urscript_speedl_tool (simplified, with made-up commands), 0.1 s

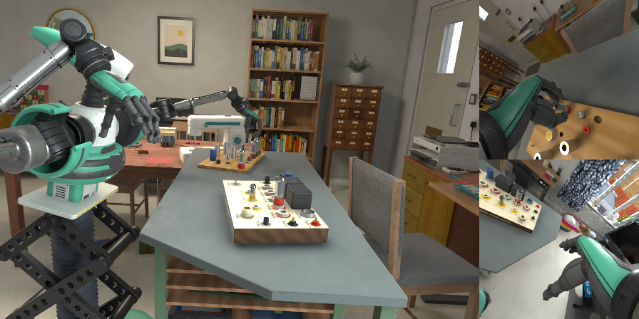R -232 144 754, 1 100 0, 99 -1 -15, 96, tips 15 -12 123, 21 106 124, 4 106 125, -13 107 122, -28 104 102. L 76 293 1678, 1 100 -1, -91 0 -42, 27, tips 15 -26 125, 24 -67 125, 7 -68 125, -10 -40 66, -22 -39 60. Base. Camera 433, 1 24 97, 100 -5 0

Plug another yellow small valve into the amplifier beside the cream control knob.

right: speedl(in_tool([0.000, 0.000, 0.000, 0.00, 0.00, 0.00]), a=5)
right: rq_move(0)
right: set_thumb([0.000, 0.000, 0.000])
right: set_index([0.000, 0.000, 0.000])
right: set_middle([0.000, 0.000, 0.000])
right: set_ring([0.000, 0.000, 0.000])
right: set_little([0.000, 0.000, 0.000])
left: speedl(in_tool([-0.233, -0.064, 0.007, -0.02, 0.00, -0.25]), a=5)
left: rq_move(184)
left: set_thumb([0.000, 0.000, 0.000])
left: set_index([0.000, 0.000, 0.000])
left: set_middle([0.000, 0.000, 0.000])
left: set_ring([0.000, 0.000, 0.000])
left: set_little([0.000, 0.000, 0.000])
set_base([0.000, 0.000, 0.00])
